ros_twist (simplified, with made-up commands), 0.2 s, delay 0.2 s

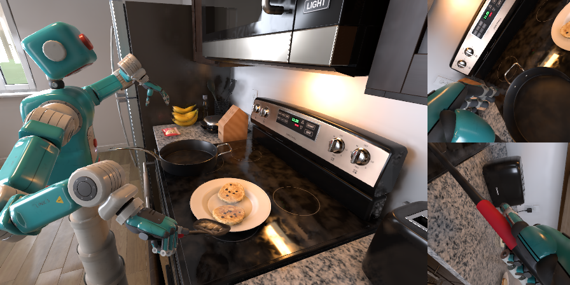R 256 -501 183, 2 -45 -89, 97 -21 13, 0, tips 44 64 51, 13 27 44, 3 25 41, -8 24 38, -17 25 35. L 308 90 299, 0 0 -100, -100 0 0, 63, tips 10 8 81, 14 -69 82, 3 -70 83, -8 -70 80, -19 -69 68. Camera 251 -741 486, 30 87 -40, 94 -33 0

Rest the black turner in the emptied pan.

right_twist: {linear: {x: 0.040, y: 0.137, z: -0.010}, angular: {x: 0.12, y: -0.10, z: 0.22}}
right_gripper: {position: 0.000}
right_thumb: {thumb_x: 0.000, thumb_y: 0.000, thumb_z: 0.000}
right_index: {index_x: 0.000, index_y: 0.000, index_z: 0.000}
right_middle: {middle_x: 0.000, middle_y: 0.000, middle_z: 0.000}
right_ring: {ring_x: 0.000, ring_y: 0.000, ring_z: 0.000}
right_little: {little_x: 0.000, little_y: 0.000, little_z: 0.000}
left_twist: {linear: {x: 0.000, y: 0.000, z: 0.000}, angular: {x: 0.00, y: 0.00, z: 0.00}}
left_gripper: {position: 0.063}
left_thumb: {thumb_x: 0.000, thumb_y: 0.000, thumb_z: 0.000}
left_index: {index_x: 0.000, index_y: 0.000, index_z: 0.000}
left_middle: {middle_x: 0.000, middle_y: 0.000, middle_z: 0.000}
left_ring: {ring_x: 0.000, ring_y: 0.000, ring_z: 0.000}
left_little: {little_x: 0.000, little_y: 0.000, little_z: 0.000}
